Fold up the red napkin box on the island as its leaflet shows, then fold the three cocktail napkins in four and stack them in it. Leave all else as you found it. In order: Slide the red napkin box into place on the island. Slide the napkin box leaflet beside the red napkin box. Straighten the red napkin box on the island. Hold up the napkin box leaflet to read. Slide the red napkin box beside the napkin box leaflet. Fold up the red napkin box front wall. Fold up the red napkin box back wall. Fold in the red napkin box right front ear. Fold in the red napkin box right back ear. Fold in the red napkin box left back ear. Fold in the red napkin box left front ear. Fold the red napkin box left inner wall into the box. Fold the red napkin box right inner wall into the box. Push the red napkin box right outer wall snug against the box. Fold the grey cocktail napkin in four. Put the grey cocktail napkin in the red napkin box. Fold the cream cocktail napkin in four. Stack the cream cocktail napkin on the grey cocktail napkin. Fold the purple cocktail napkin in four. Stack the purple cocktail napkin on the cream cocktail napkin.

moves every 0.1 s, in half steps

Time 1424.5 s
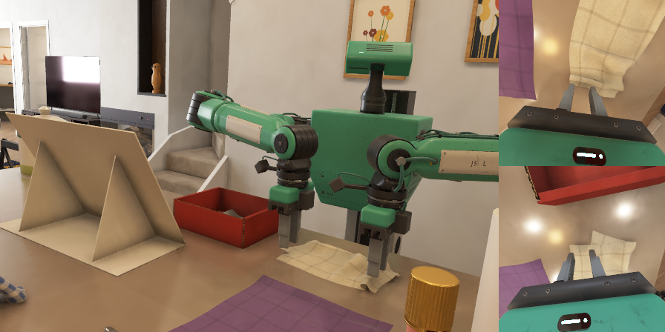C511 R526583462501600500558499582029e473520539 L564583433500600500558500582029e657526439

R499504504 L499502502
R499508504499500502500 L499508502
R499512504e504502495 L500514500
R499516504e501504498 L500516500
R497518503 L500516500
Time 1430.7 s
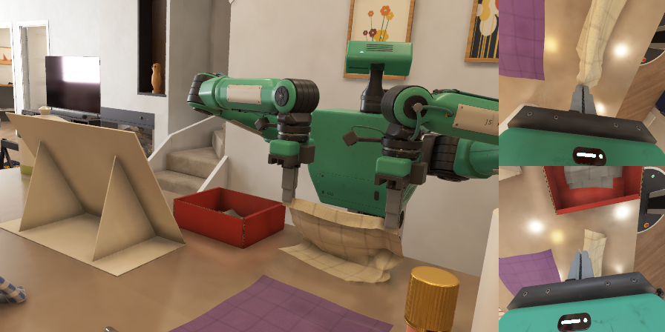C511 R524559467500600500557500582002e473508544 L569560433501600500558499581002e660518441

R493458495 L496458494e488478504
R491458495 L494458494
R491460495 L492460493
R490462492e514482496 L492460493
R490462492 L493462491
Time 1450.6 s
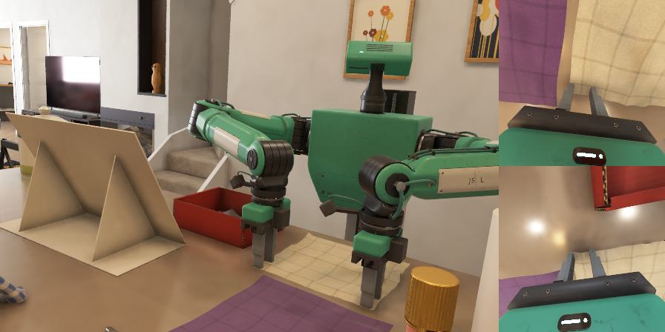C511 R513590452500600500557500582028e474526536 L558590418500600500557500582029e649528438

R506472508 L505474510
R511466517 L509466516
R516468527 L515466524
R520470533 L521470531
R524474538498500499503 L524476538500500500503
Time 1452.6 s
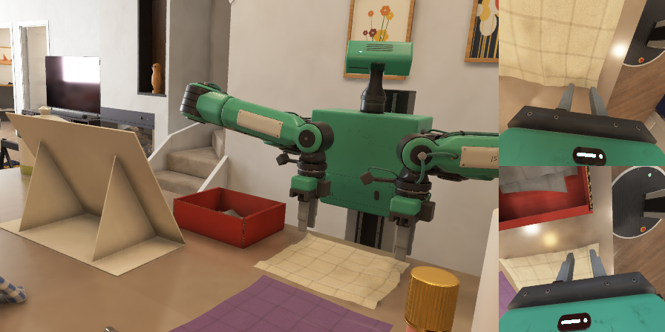C511 R539584490499600499557501582031e467515547 L585584455500600499558501582031e677525444

R506506513
hold
hold
hold
R503504503 L501504504
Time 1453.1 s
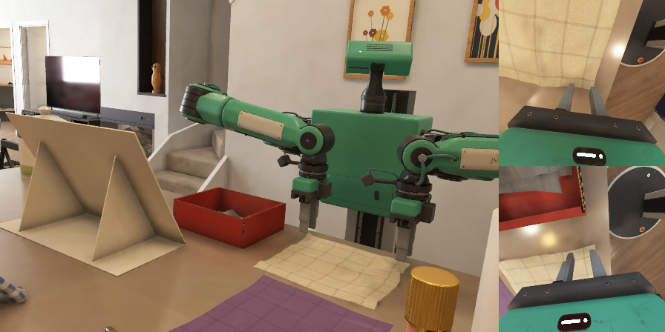C511 R540585491499600499557501582031e467516547 L585585456500600500558500581031e677526444

R504508506503502499500 L502510507
R504514508 L502514507
R504516508 L500516506500498500500
R502516505 L500514506
R501512503 L501510504
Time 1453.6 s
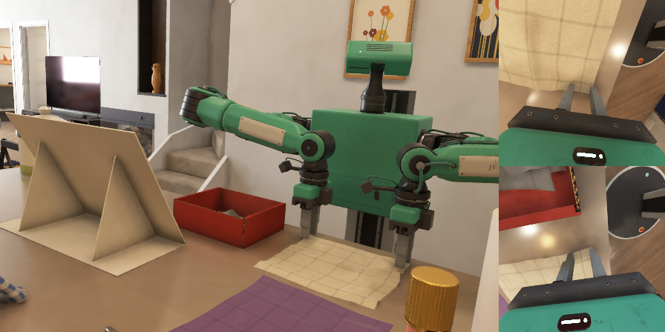C511 R541589492500600501558500581031e467518546 L586589457500600500557500582031e677527444

R501506503 L499506502
hold
L499498502500500500497
hold
hold
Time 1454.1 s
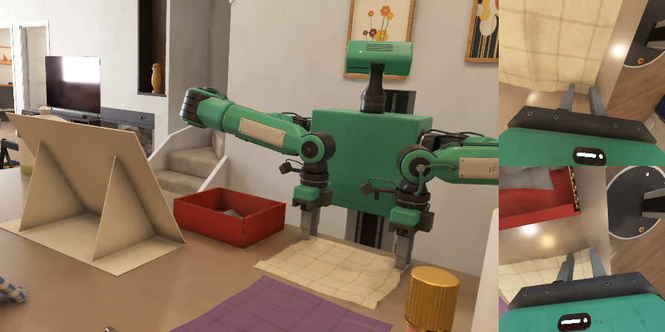C511 R541589492500600500558500581031e467518546 L586590457500600500557500582028e677528444

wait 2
R499500504 L501500504
R499504504 L501504504
R499506502 L499506502500500500503
R499508502 L499506502
R499508502500500500497 L499508502
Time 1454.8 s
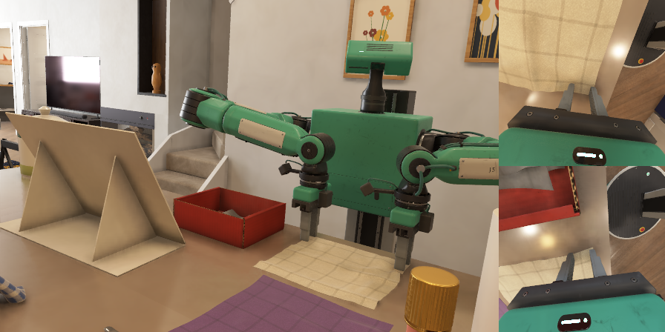C511 R541590492500600500558500581031e467519546 L586590457500600500557500582030e677528444

hold
hold
R499508502
R499508502500500500497 L499506502500500500495
R498506499 L497506501
R496506499500500500496 L498506499500500500494
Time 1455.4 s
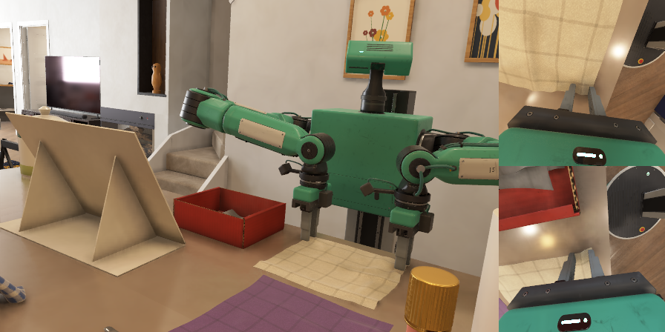C511 R541590492500600500558500581025e467519546 L586590457500600500557500582025e677528444

R496506499 L497506497
R496506499500500500496 L497506497500500500496
R495506496 L497506497
R495506496500500500495 L497506497500500500496
R495508496 L495506496
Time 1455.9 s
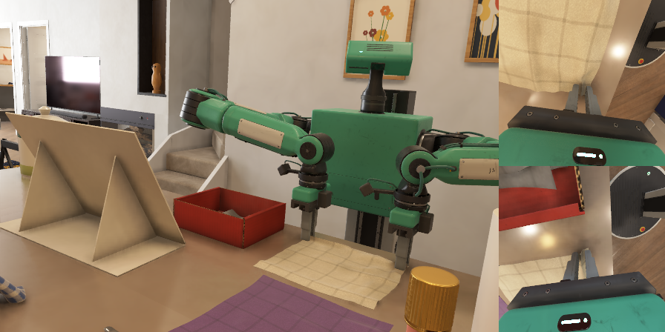C511 R540590491500600500558500581013e467519546 L585590456500600500557500582014e677528443

R495506496500500500497 L497506497498500499496
L497506497
R494506498500500500497 L497506497500500500497
R494508498 L495506496
R496506499500500500495 L497506497500500500495
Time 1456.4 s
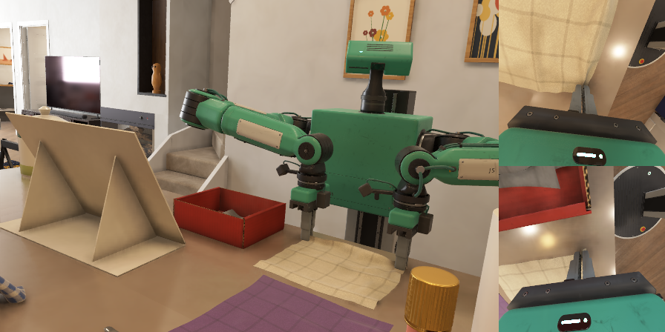C511 R540590490500600500558500581005e467520546 L584590455500600500557500582004e676528443

R497506497 L496506499
R496508499
L498508499
R497506501
L498506499
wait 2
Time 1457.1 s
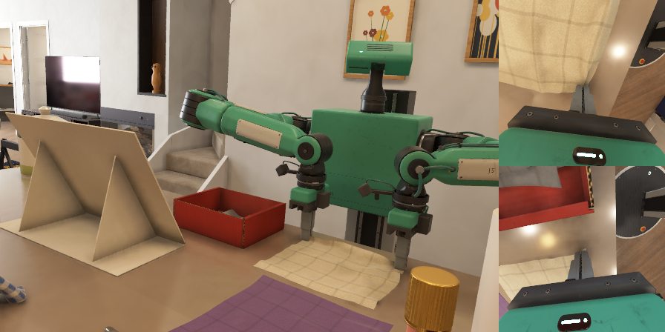C511 R539590490501600500558500582002e467520546 L584590455500600500557500582002e675528443

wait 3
R498500499 L500500500
R496494499499498502500 L500496500
R498486499 L499488502498500499500
R499480502 L499480502
R499476504 L499476504
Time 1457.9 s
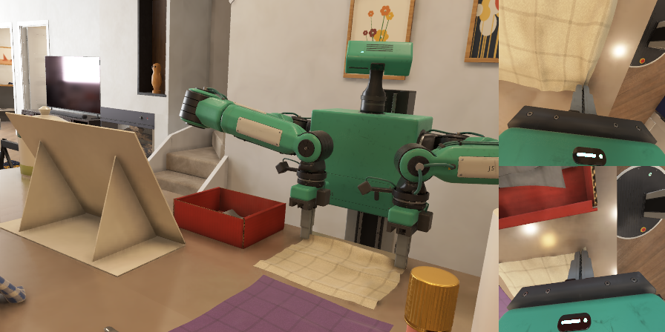C511 R539588489500600500557500582002e467518546 L584588454500600500557500582002e676528443

R497476501 L499474504
R496474499 L497472501
R498470499 L498470499
R498468499 L498468499
R497466501 L499468502
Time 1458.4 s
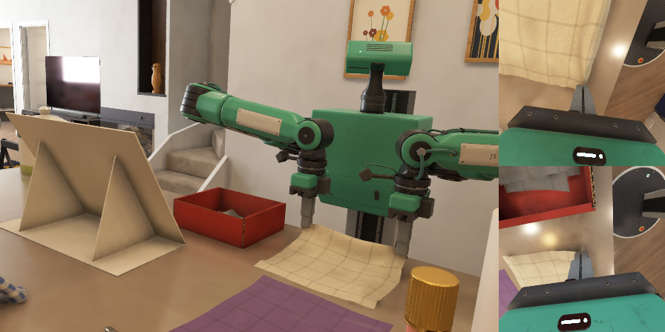C511 R538581488500600500557500582002e467515547 L583581454500600500558500582002e675525444

R497466501 L499466502
R498464499 L499462502
R498462499 L499460502
R499460502 L499462502e492478504
R499460502 L497460501
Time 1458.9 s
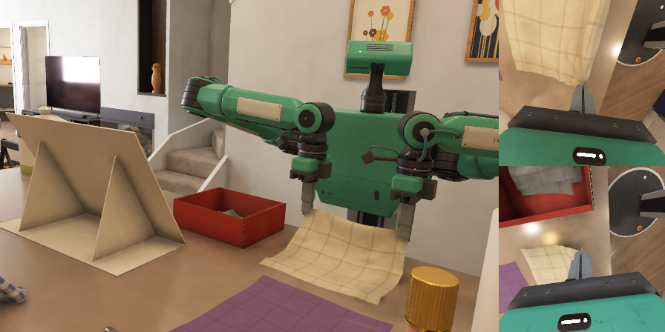C511 R538571488500600500557500582002e468511548 L583572453500600500558500582002e675521444

R497458501 L499458504
R497460501 L499458504
R500460500 L499458504
R499458502 L499458502
R499458502e507478505 L499458502
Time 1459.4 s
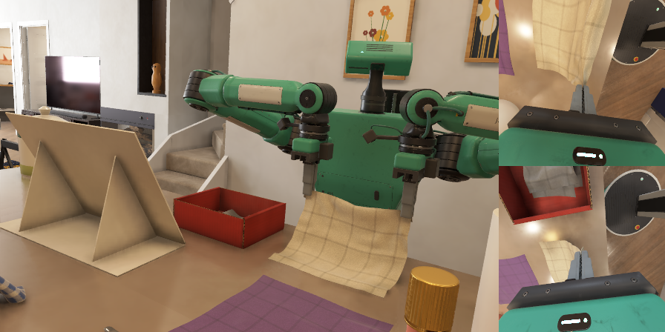C511 R538560487500600500557500582002e469506550 L583561453500600500557500582002e675517445

R499458502e507480505 L501458504
R499458502e508482503 L501458504
R499460504e508484503 L499460504
R499460504 L499462504
R499462502 L501462504
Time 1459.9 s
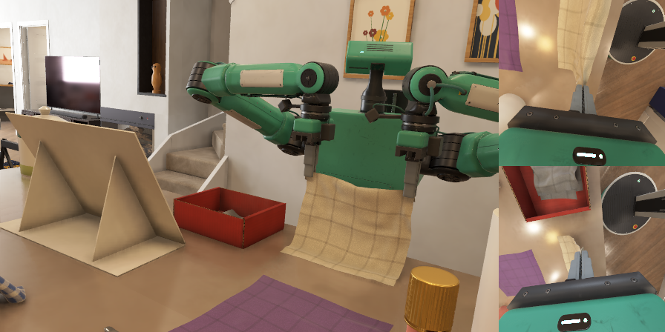C511 R537550487499600500557500582002e471500551 L583550454500600500558500582002e674513446

R501462503 L501462503
R501462504 L501464504
R501464504 L501464504
R501468504 L499466504e492484504
R501470504 L501470504e490482505
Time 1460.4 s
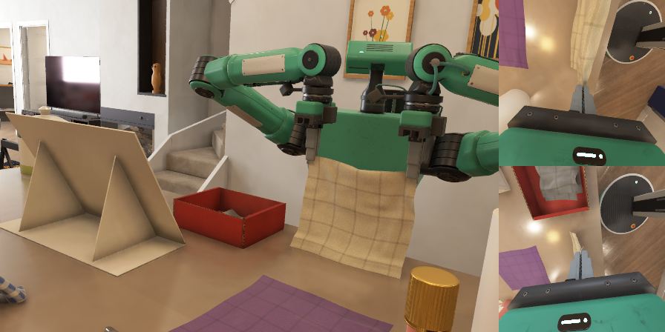C511 R538541487499600500557500582002e473497552 L583541454500600500558500582002e673509447

R499472504 L501472504e492486504
R501474504 L501474504
R501478504 L501476504
R501480503 L501478504
R499482502 L499482504
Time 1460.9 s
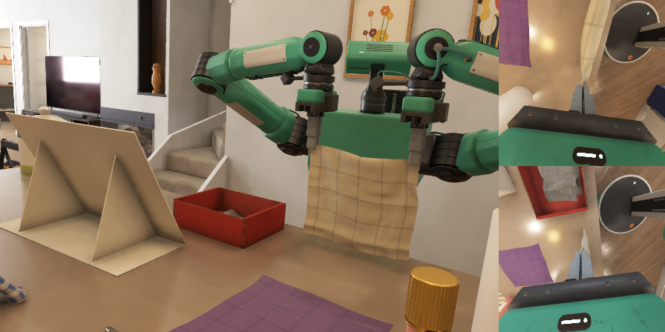C511 R538534487499600500557500582002e474494553 L584535454500600500558500582002e672506448

R499484504 L499486504
L499490504
hold
hold
hold
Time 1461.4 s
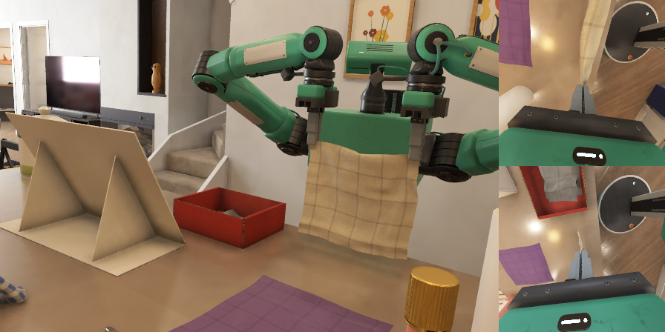C511 R538532487499600500557500582002e474493553 L583533454500600500558500582002e671505448

hold
hold
hold
hold
R499504502501500498500 L499506502
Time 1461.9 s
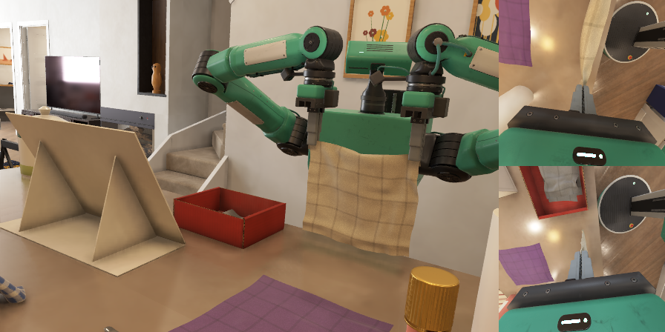C511 R538532487499600500557500582002e474493553 L583533454500600500558500582002e671506448

R497512501 L500514500
R496518501 L499518497
R496518499 L497518497
R496520499 L495518496
R495522496 L495520496
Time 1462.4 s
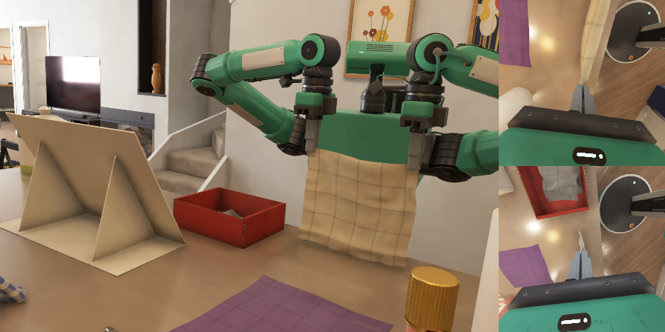C511 R537537487500600500557500582002e473496552 L583538453500600500557500582002e672508447

R491522495 L494522494
R490522492 L490522492
R489522490 L489520490e491504497
R490522488e498510495 L489522490e491504497
R488522487 L490522488
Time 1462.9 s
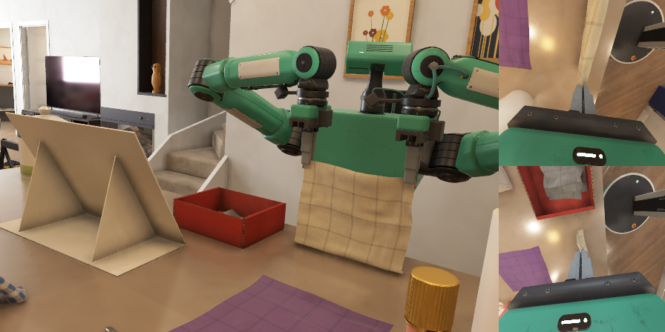C511 R535544483500600501557499582002e472499551 L581544449500600500558500582002e671510446

R488522487 L488522485500500500500
R486522485 L486520485
R486522485 L485520484
R485522484 L485522482
R485522484 L485520482
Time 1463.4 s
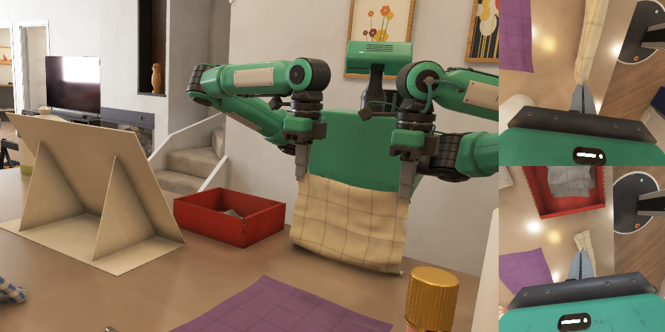C511 R531550478500600501557499582002e471503549 L577551444500600500558500582002e668513444

R485522482 L487520483
R485522482 L486520485
R485520482 L485520482
R485520484 L483522481
R485520484 L485520484e485506495
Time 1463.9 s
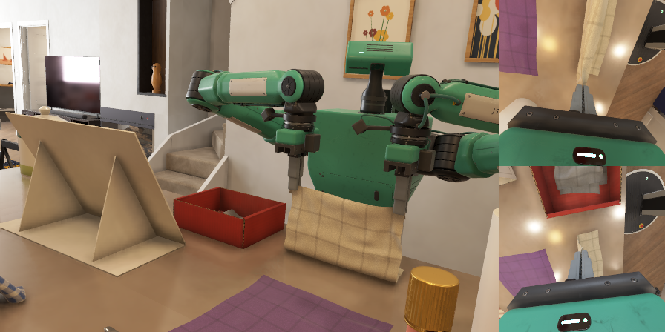C511 R527556473500600501557499582002e471507547 L573557439500600500558500582002e665516443

R485520484 L487518483e484502497
R486518485 L486518485
R486518485 L486518485
R486518485 L486518485
R486518486 L488516485
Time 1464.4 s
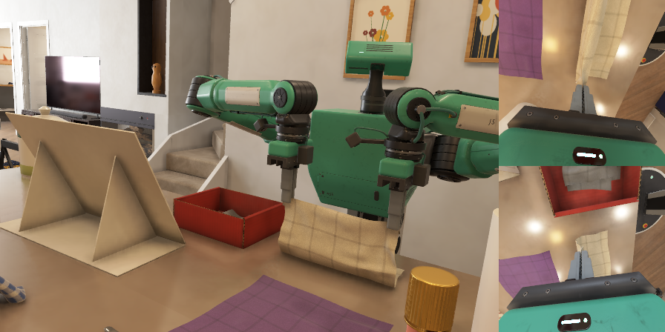C511 R524562468501600501557499582002e471511545 L570562434500600500558500582002e662517442

R488516487 L488514487
R489516490 L489514490
R491514490 L491514490
R491514490 L491512490
R493512491 L491510490
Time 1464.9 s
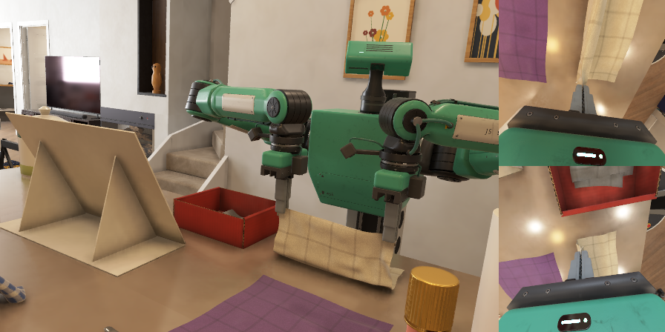C511 R521566464500600501557499582002e472513543 L567567430500600500558500582002e659519441

R494508494 L492508493
R497504497 L496504499
R497500501 L499500502
hold
R499498504500502500500
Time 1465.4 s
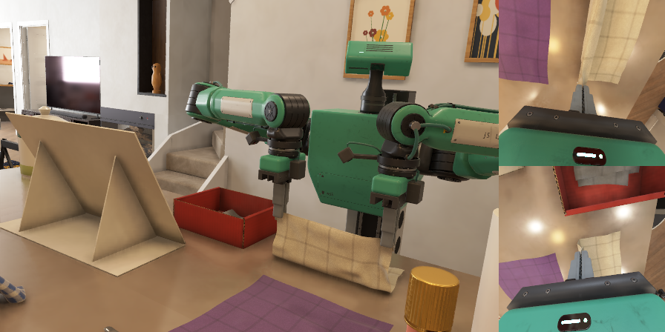C511 R520568463500600500557499582002e472514542 L566568428500600500558500582002e658520441

hold
R501498503
hold
hold
hold
R502500507 L502500507
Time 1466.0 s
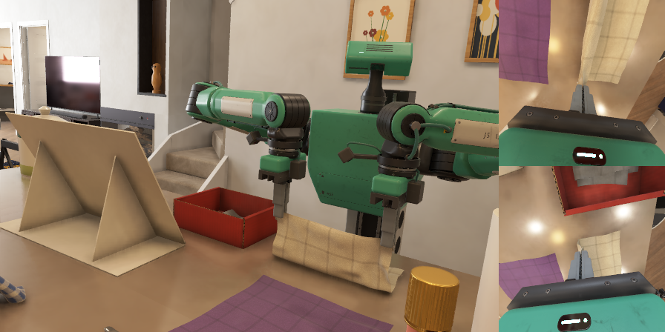C511 R520568463500600501558499582002e472514542 L566568428500600500558500582002e658520441

R504502512497498501500 L504502512
R505504515 L505504517
R507506515 L505504517
R507508515 L507506517
R507508517 L507508517
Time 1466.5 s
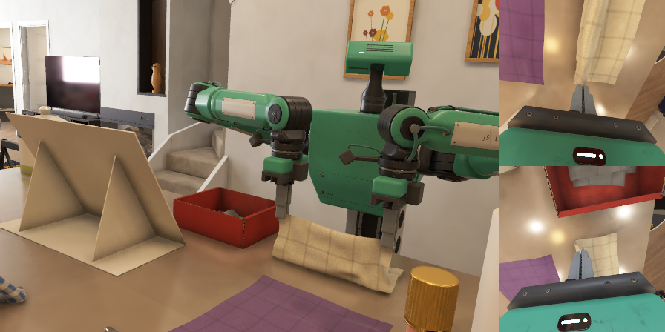C511 R522569465500600499557501582002e471515544 L568570432500600500557500582002e660521441

R506508519 L507508517
R506510519 L508508518e508500501
R508512520 L508510520
R508512520 L507510522
R508512520 L507514522
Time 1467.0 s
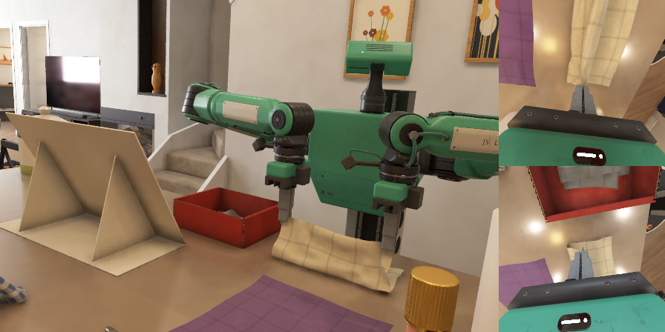C511 R524573470500600499557501582002e469516545 L570573436500600500558500582002e662521441

R508514520 L508514520
R507516522e497502503 L508514520
R507516522 L508514520
R508514520 L508516520
R508516520 L508516520
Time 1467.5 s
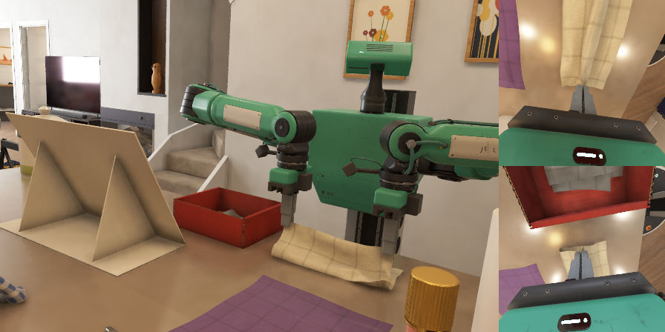C511 R526577475500600500557501582002e467516547 L572577441500600500557500582002e664523441

R507518517 L507518517
R507518517 L505518517
R505518515 L505516517
R505516515 L507516517
R505516515 L507516515
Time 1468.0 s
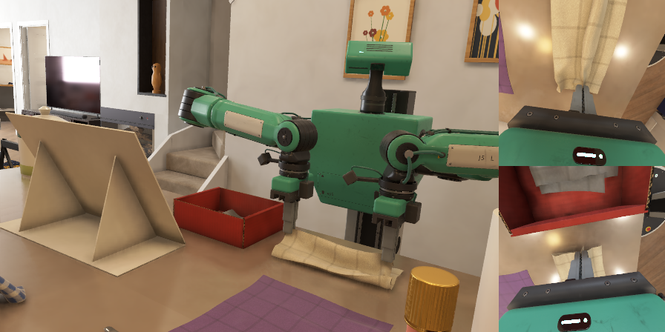C511 R527582478500600500557500582002e466518548 L573582445500600500558500582002e666525441

R505516515 L507516515
R505516515 L506514513e500502500
R504514512 L504514512
R501514509 L501514509
R501514504 L501514504
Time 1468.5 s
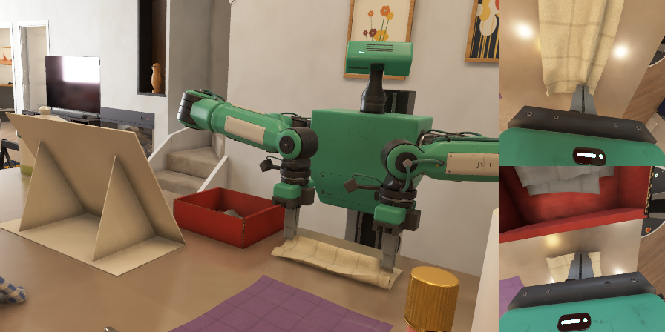C511 R529587481500600500557500582002e465520548 L575587447500600500558500582002e667527441

R499514502 L499512502
R500510500 L498510499
R499506502
hold
hold
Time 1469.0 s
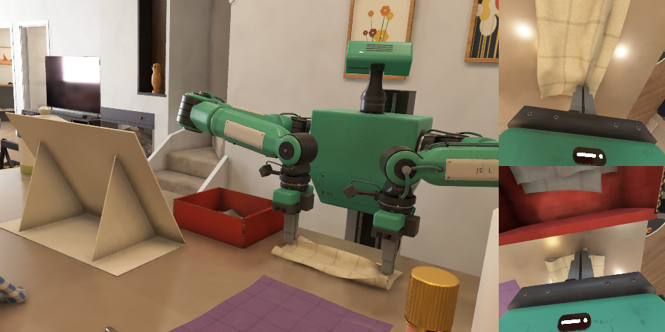C511 R529589481500600500557500582002e465522548 L575590447500600500558500582002e667528441

hold
R499498502
R499500502 L499502502
R499502502
R499502502 L499502504
R499502502 L501502504
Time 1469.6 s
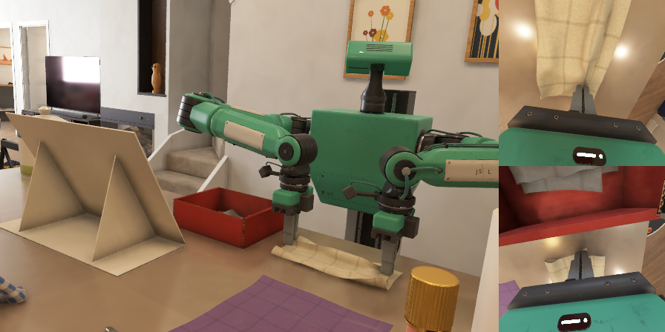C511 R528590481500600500557500582002e465522547 L574590447500600500558500582002e667528441

R499502502 L501504503
R501504503 L499504502
hold
R501502504500500500510 L501504503500500500510
R502502507500500500507 L502502505502500501507
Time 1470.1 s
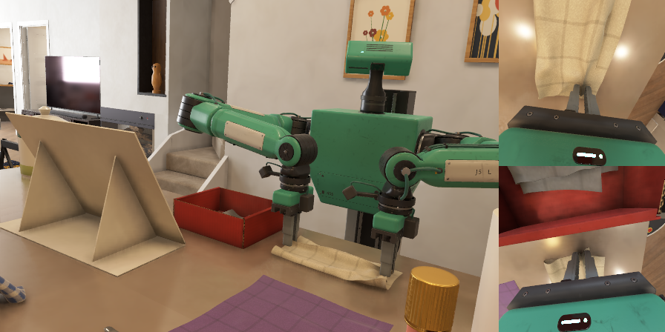C511 R529590481500600499557501582012e465522547 L575590447500600500558500582012e667528441

R504502508 L506502508
R504498508500500500505 L506498508
R504496508500500500510 L504498508500500500510
R504496508 L504500508
R504498508500500500505 L504500508500500500512
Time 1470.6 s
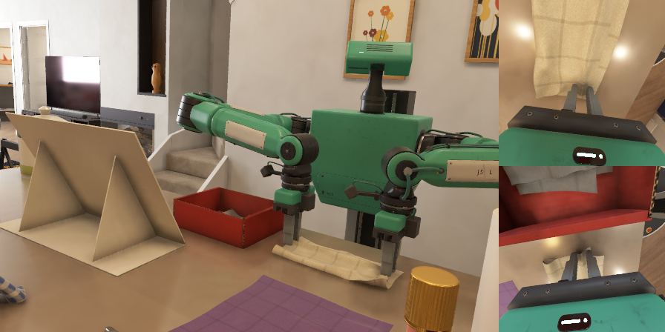C511 R530590482500600499557501582023e465522548 L576590448500600500557500582023e668529441

R504502508 L504500508
R502504507500500500505 L504502508500500500505
R502504507 L504502508
R504504508500500500503 L504502508500500500504
R504502508 L504502506
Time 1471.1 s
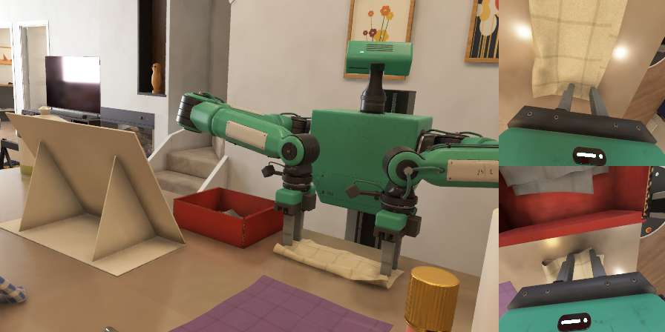C511 R530590483500600499557501582030e464522548 L576590450500600500557500582031e669529441

hold
hold
hold
R501494504502500501500 L501492503499500497500
R501482504 L501482503
R501470503 L501470504
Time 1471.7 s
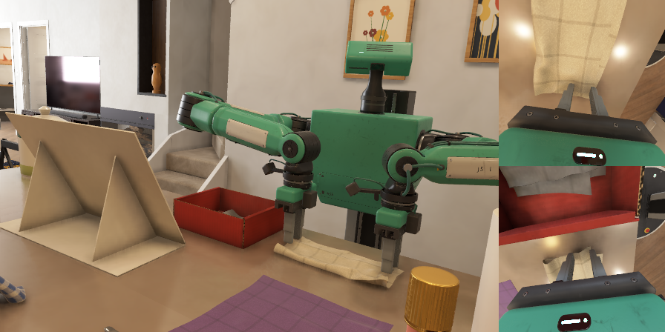C511 R530588484500600500557500582031e465521548 L577588450501600500557500582031e668528441

R499464502502502501505 L501464504500498500505
R498472495504516499500 L501472504500484500500
R496484486504530499500 L501486504500470500500
R496492482504536501500 L501494504499464502500
R497492480506536502500 L502494505499462502500
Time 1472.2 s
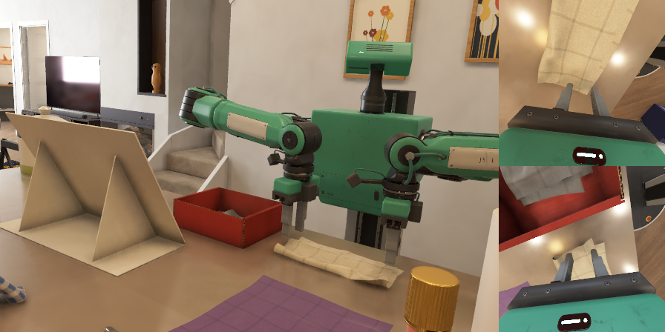C511 R530583480500600504574498568036e467518546 L577584450500600500539500592036e669526442

R499490478506536502500 L502494507499462502500e499490502
R501488475504536501500 L502492507499462502500
R501490473504536501500 L502492507498462499500
R503490469504536499500 L504492508500462500500
R506490466504536499500 L502492507499462502500
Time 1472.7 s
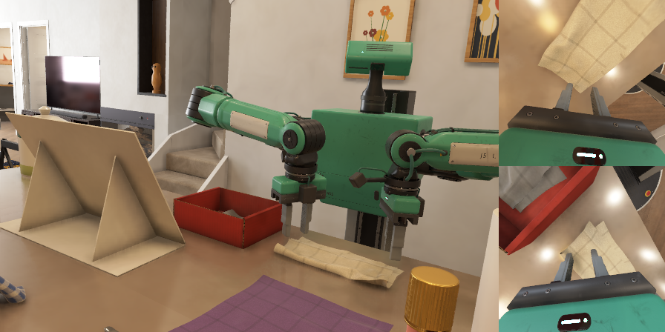C511 R530580472501600509592495539036e472517541 L578582452499600499504501600036e670524442

R508492467506536502500 L502492507499462502500
R510492467506536502500 L501490509499462502500
R510492465504536501500 L501490509499462502500
R513492464504536501500 L499492508499464502500e497492501
R517494464506534502500 L497494508500464500500e494490500
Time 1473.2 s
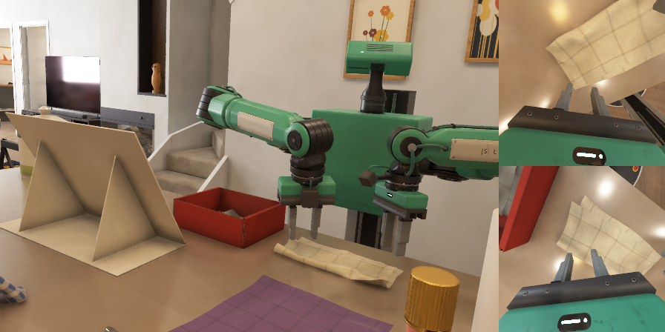C511 R533579462504599514600496506036e480517534 L578580453498600498469501595036e671523443

R519494464506534502500 L495498502500462500500e492492499
R520494462504536501500e542500471 L494502498499462502500
R522496463504536501500e544500471 L494502498499462502500
R523496466504536501500 L494502498499462502500
R525498466504536501500 L494502498499462502500
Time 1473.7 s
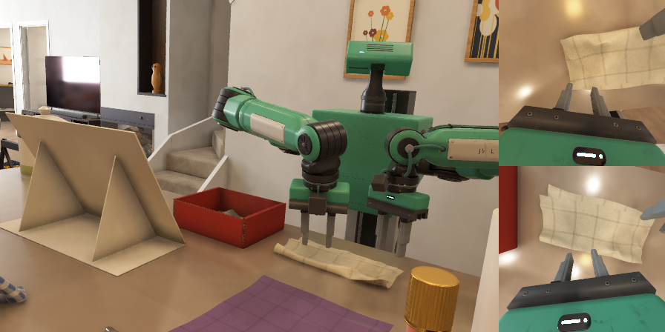C511 R539578451507598517596498473036e492516526 L576581452498600497438501578036e669522442

R527498467504536499500 L494504498499462502500
R529500468504536499500 L496502499499462502500
R530500470504536501500 L496502499499466502500
R531502473504530501500 L496502499500478500500
R530502475504522501500
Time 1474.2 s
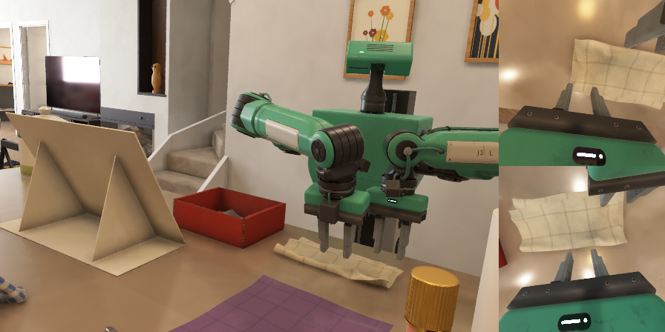C511 R547579442512598519583500445036e503519519 L575582451498600497418501558036e668522442

R530504477 L497500501498498499500
R531502479
R531504484498500499500
R532504488
R529506489
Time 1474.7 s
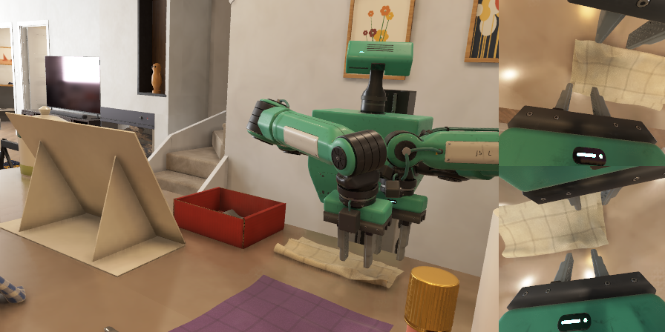C511 R556580437513597519582500443036e514522514 L575582451498600496418501558036e668522442

R529506491
R527506495
R526504499
R523504502
R518504502
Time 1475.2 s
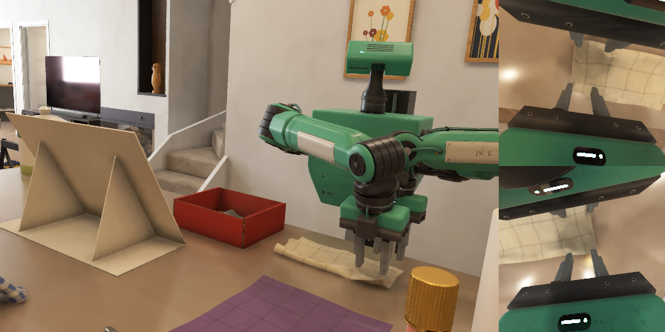C511 R563582435513597518582500443036e521525512 L575582451498600496418501558036e668522442

R512502502
hold
hold
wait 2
R500502506 L501502503
R499506508 L502508505502500501500
